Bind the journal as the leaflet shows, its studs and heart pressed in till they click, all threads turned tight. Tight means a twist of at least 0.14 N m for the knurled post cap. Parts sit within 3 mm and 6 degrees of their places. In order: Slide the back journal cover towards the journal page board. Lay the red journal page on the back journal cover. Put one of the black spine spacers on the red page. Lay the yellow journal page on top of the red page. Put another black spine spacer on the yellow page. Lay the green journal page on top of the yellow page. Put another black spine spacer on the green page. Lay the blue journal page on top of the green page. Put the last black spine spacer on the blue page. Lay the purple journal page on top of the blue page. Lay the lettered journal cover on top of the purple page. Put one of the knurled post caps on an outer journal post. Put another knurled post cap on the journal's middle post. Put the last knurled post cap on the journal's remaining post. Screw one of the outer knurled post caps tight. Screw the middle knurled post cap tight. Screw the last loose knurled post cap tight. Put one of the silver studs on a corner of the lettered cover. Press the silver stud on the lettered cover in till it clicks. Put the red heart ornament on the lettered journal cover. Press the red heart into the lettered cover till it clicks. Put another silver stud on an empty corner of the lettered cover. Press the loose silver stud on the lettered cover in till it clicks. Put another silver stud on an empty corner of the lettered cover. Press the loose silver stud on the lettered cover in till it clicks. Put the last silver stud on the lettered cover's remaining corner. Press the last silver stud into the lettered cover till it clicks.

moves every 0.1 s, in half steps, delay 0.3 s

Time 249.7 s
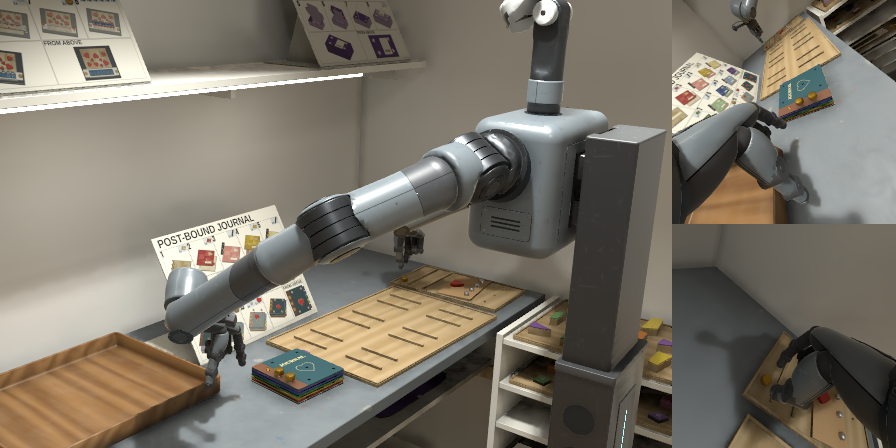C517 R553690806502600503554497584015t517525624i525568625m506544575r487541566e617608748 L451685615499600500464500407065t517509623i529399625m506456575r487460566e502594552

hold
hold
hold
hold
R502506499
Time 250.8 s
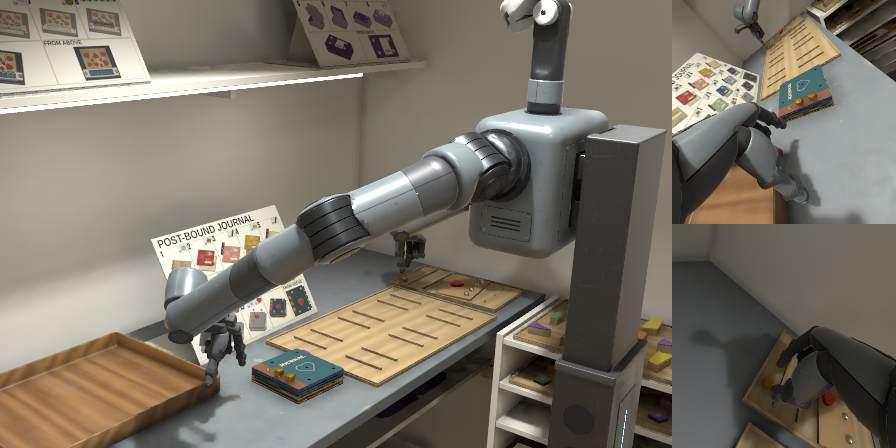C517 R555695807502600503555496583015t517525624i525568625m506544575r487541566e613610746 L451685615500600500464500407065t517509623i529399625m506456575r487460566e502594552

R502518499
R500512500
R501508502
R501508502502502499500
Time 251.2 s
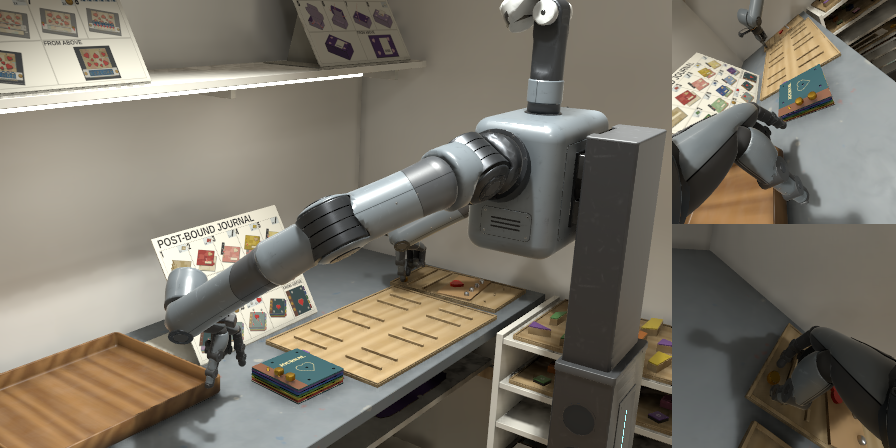C517 R555701807502600503555496583015t517525624i525568625m506544575r487541566e611613744 L451685615500600500464500407065t517509623i529399625m506456575r487460566e502594552

hold
R501508502500500500500
Rt500503500i500497500
Rt501505500i500495500
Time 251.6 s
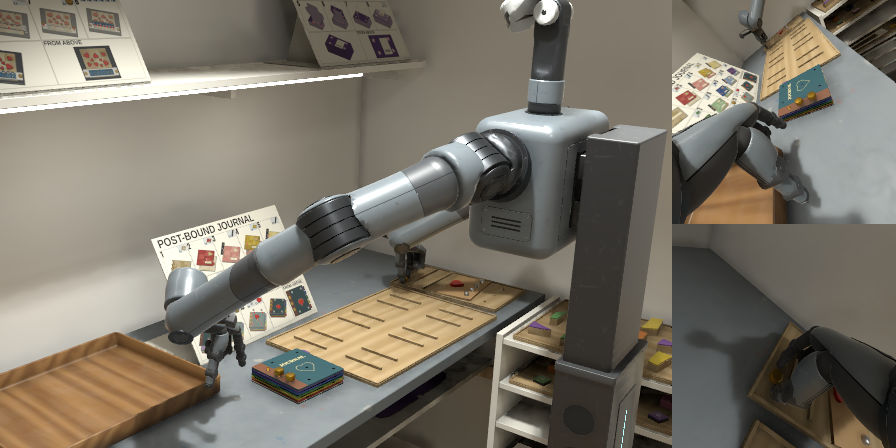C517 R555701807502600503556496583015t517524624i525568625m506544575r487541566e611613744 L451685615499600500464500407065t517509623i529399625m506456575r487460566e502594552

hold
Rt501505500i500495500
R503508500t501506500i500495500
Rt501506500i500495500
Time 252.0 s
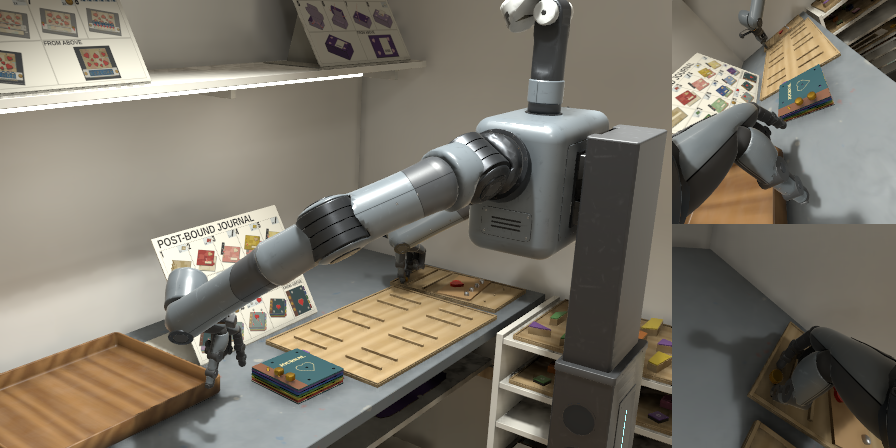C517 R555701807501600503555497583012t516525624i525565625m506544575r487541566e611613744 L451685615500600500464500407065t517509623i529399625m506456575r487460566e502594552

Rt501507500i500494500
Rt501508500i500499500
Rt501506498i500496498
Rt501510497i499492497m500500498r500500498
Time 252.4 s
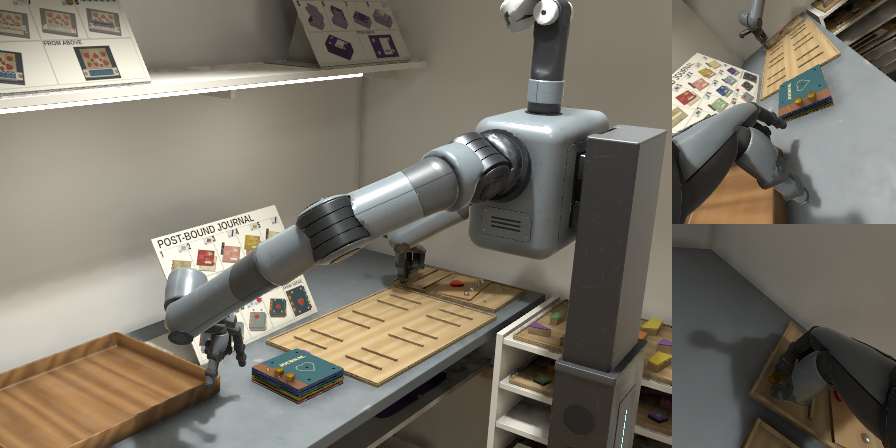C517 R555701807501600503555497583008t516527624i525560625m506544575r487541566e611613744 L451685615500600500464500407065t517509623i529399625m506456575r487460566e502594552

Rt502513496i499489496m500500497r500500497
hold
Rt502514497m500500497r500500497
R505506504m500500497r500500497
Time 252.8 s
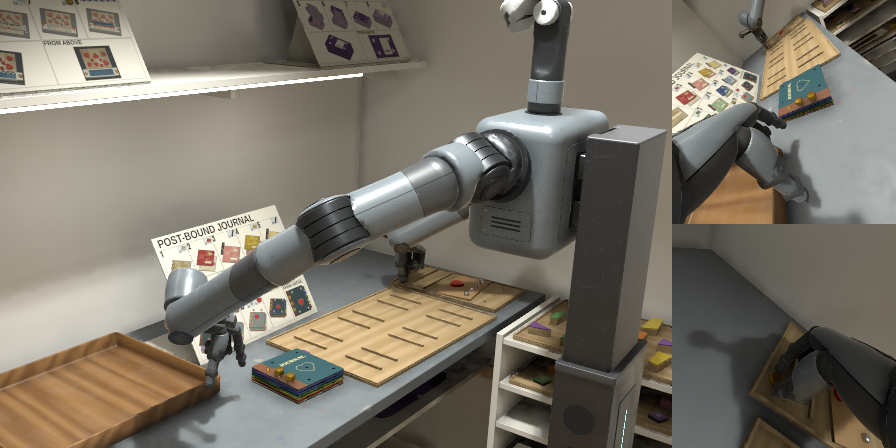C517 R554701807501600503555497583006t516528624i525558625m506544574r487541565e611613744 L451685615500600500464500407065t517509623i529399625m506456575r487460566e502594552

R504502502m500500497
R504492502m500500497r500500497
R503480500
R499462496502498499500t503508498i499493498m500500497r500501497 L502498499500498500500
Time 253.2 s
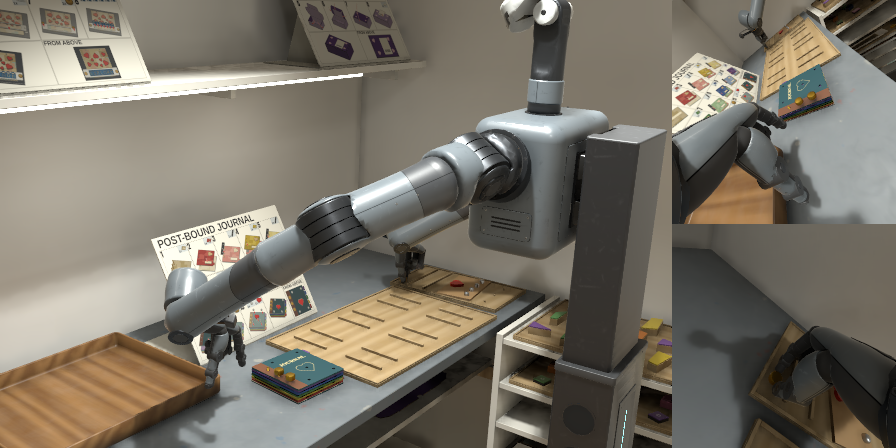C517 R555701807501600503556497583005t515530624i525558625m506544570r487541562e611613744 L451685615500600500464500407065t517509623i529399625m506456575r487460566e502594552

R495454486502496499500t504505499i500495499m500500497
R485454471500488500500m500500499r500501500 L500500497
R474462452500482500500t502506498i499492497e525478513
R464476432500474500500t501507498i499491497e520484510
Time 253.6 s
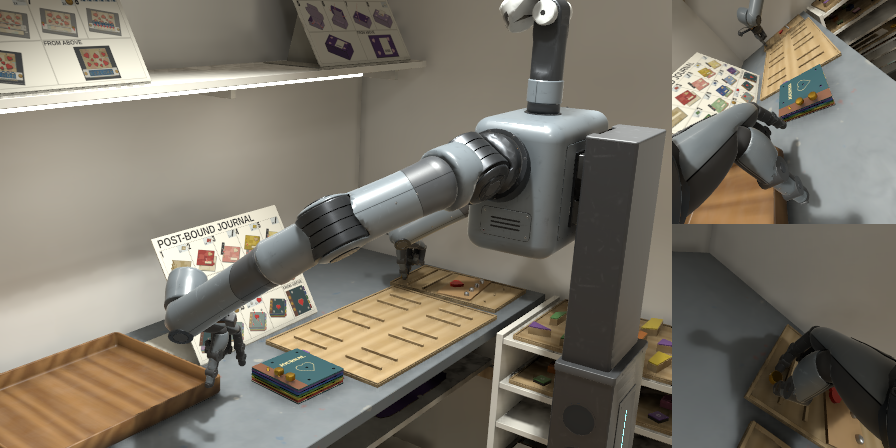C517 R555697807502600503555496583004t515531624i525559625m506544567r487541559e614611746 L451685616500600500464500407065t517509623i529399625m506456575r487460566e502593552

R456488418499468498500t501509498i499490497m500501499r500501499e512494503
R452496406499464498500t502511497m500501498e506504498
R452498403500464500500t502512497i499489496r500501498e500504497
R452500403498464501500t502510497i499490496e498506497
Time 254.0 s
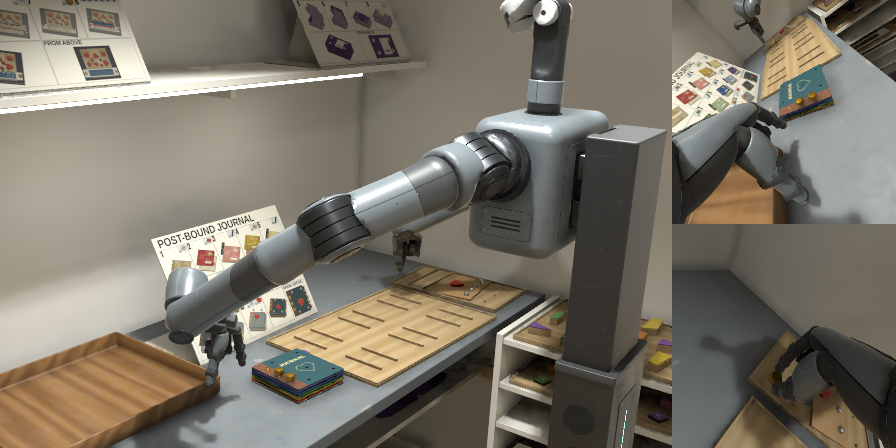C517 R548689795501600504541495591005t516530624i525559625m506544566r487542559e620607748 L451685615500600500465500406065t517509623i529399625m506456575r487460566e502593552

R450498405498462501500t502506499i499493498e492508496
R450500405500462500500t503505499i500495498m500499501r500499501e485510494
R450498405500462500500m500499502r500499502e480510493
R450498405500464500500e477510493
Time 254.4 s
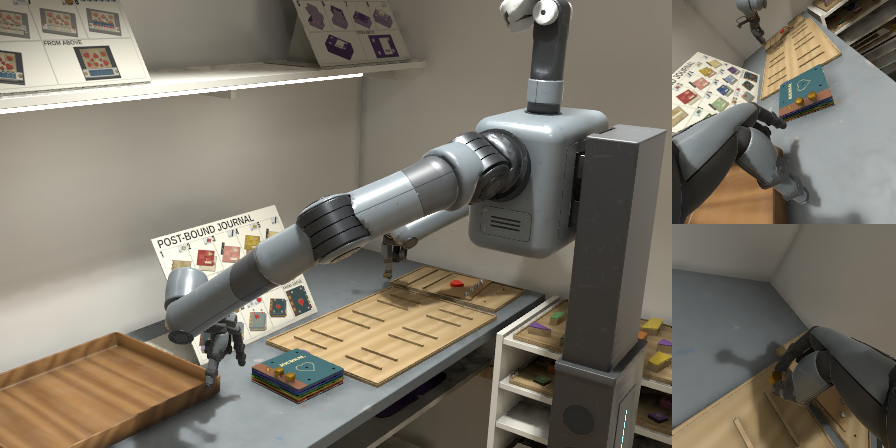C517 R539688777501600505518495598005t515530624i525559625m506545564r486543557e619608748 L451685615500600500465500406065t517509623i529399625m506456575r487460566e502593552

R449498403500464500500m500500502r500499502e473512491
R452500403500462500500e469512489
R450498405498462501500e468510487
R450498405498464501500e464512485
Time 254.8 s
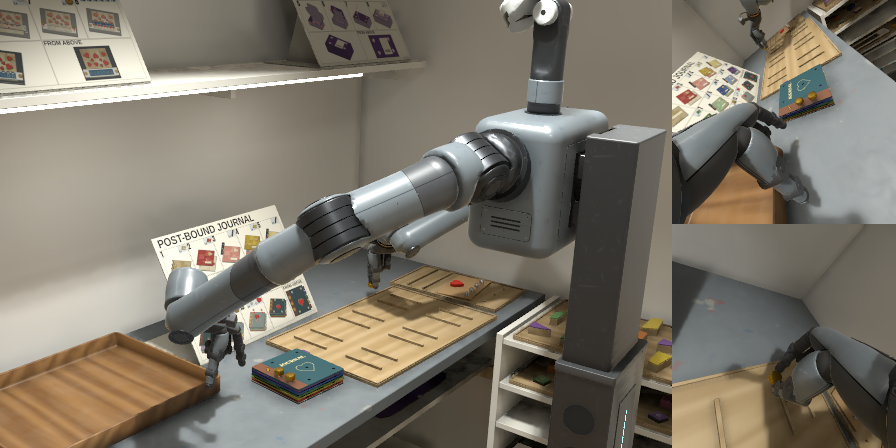C517 R528688756500600505490495599005t517530624i525559625m506544566r487542558e615610746 L451685615500600500465500406065t517509623i529399625m506456575r487460566e502593552

R450498405500464500500e460512483
R450500405500462500500e458510481
R450498405500462500500e457508480
R452498406500464500500t501507498i500494498e455508477
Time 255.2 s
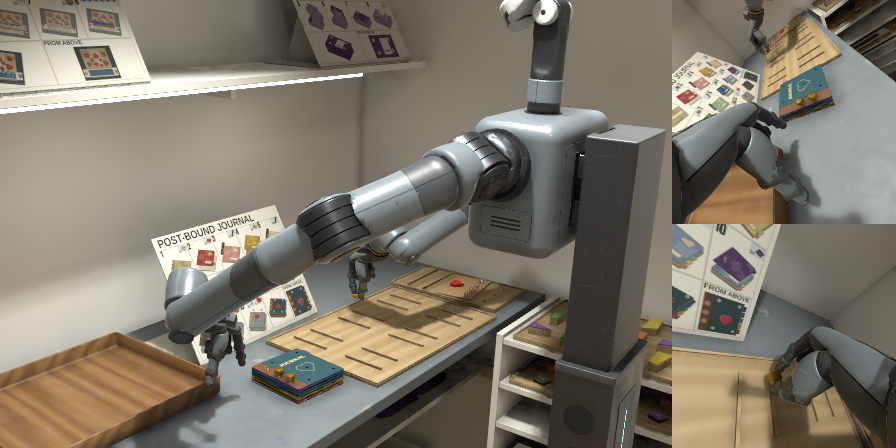C517 R516688733498600504460495591005t517530624i525559625m506544567r487541560e605614742 L451685615500600500465500406065t517509623i529399625m506456575r487460566e502593552

R450498405498462501500t500506498e453506475
R452498406498462501500t500506499e452504473
R452498406500464500500t501507499i499493498e450502470
R452498403500464500500t502508499i499492498m500500499r500501499e449502466
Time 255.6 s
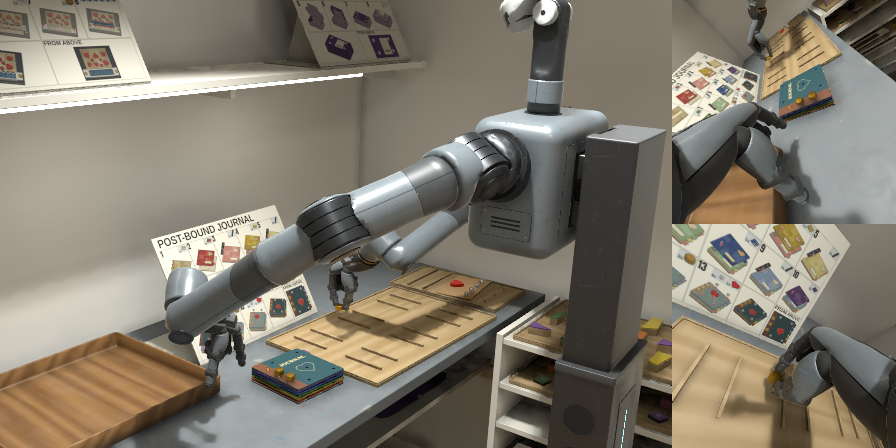C517 R505688712497600504436495577005t516530624i525559625m506544567r487541560e595615737 L451685615500600500465500406065t517509623i529399625m506456575r487460566e502593552

R450498405500462500500t502509498i499491497m500500498e449500463
R450498405498462501500t502510497i499490496r500501498e450498460
R450498405498462501500t503511497i499489496m500501498r500501498e450494457
R450498405500462500500t503512497e451494452
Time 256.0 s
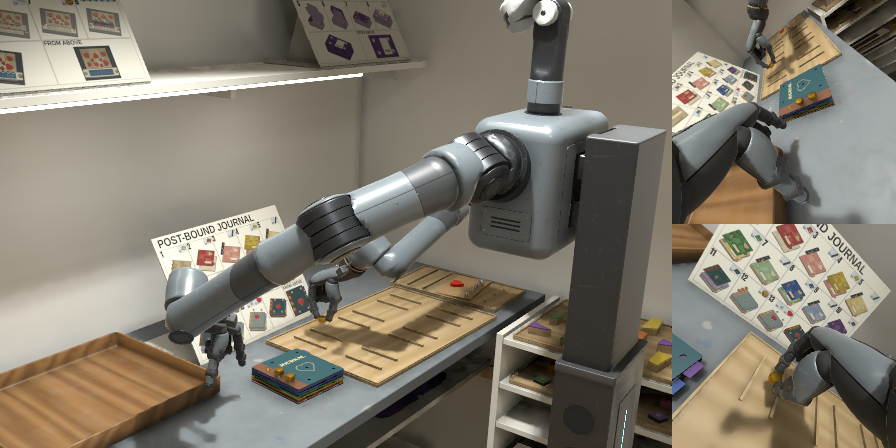C517 R494687691497600503417496556005t515530624i525559625m506544567r487542559e584616730 L451685615500600500465500406065t517509623i529399625m506456575r487460566e502593552

R450496405500464500500e450492447
R452498403498464501500m500500499e452490443
R452498406498464501500e455488441
R456502415498466501500
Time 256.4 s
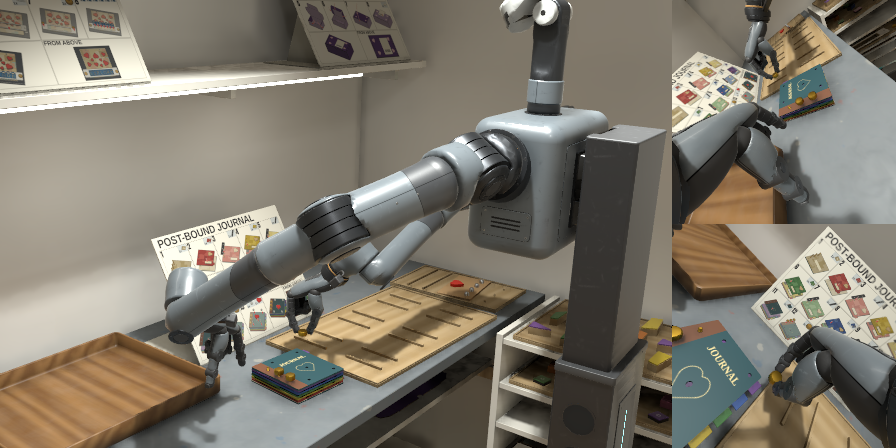C517 R484687673496600502406496534005t515530624i525559625m506545564r486543557e575615722 L451684615500600500465500406065t517509623i529399625m506456575r487460566e502593552

R463506428498470501500
R472510446498478501500
R482512466500486500500
R491510484
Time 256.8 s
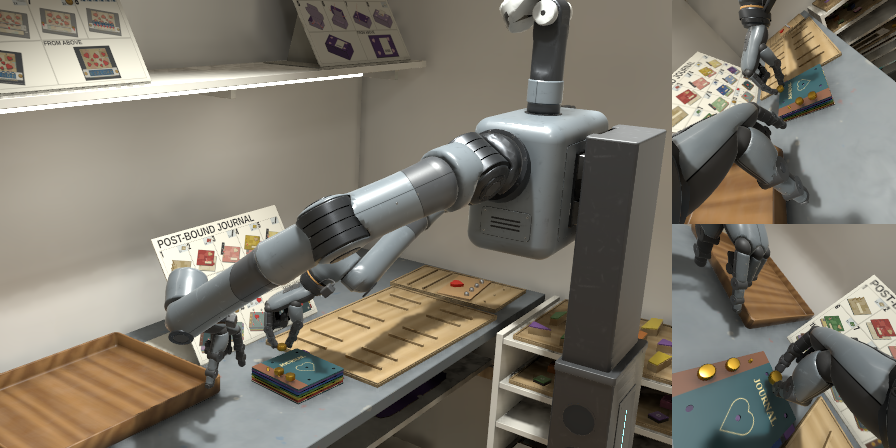C517 R473687651496600501400496505005t515531624i525559625m506545564r486543557e564613706 L451685615500600500465500406065t517509623i529399625m506456575r487460566e502593552

R496508495
R500506500498500501500t503508498i499492497r500500499 L501500502
Rt503505499i500494498m500500501r500499500
Rm500499502r500499502
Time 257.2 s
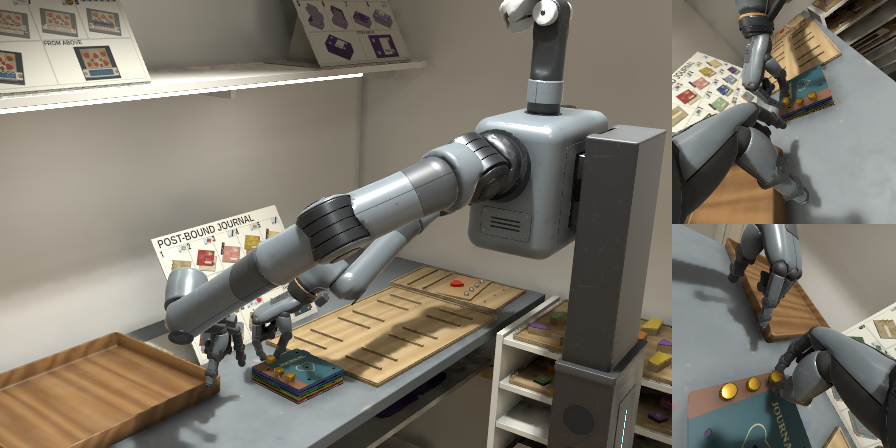C517 R470690644496600501400496496005t515531624i525559625m506545564r486543557e562613700 L451685615500600500465500406065t517509623i529399625m506456575r487460566e502593552

Rm500499503
Rr500500502
hold
hold
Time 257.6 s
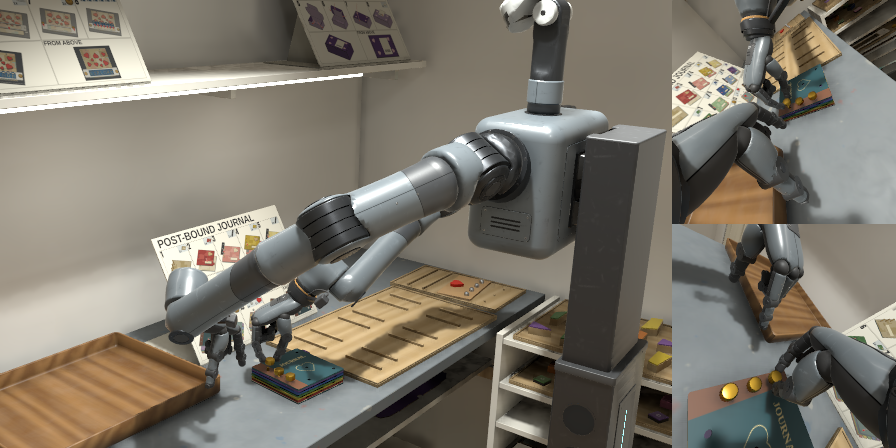C517 R470690644496600500400496496005t517530624i525559625m506544565r487542558e563613700 L451685615500600500465500406065t517509623i529399625m506456575r487460566e502594552

R500500503497500500500
R498502504496500498500
R495506506493500498500
R494508505493500498500
R495510504494500499500e496494498
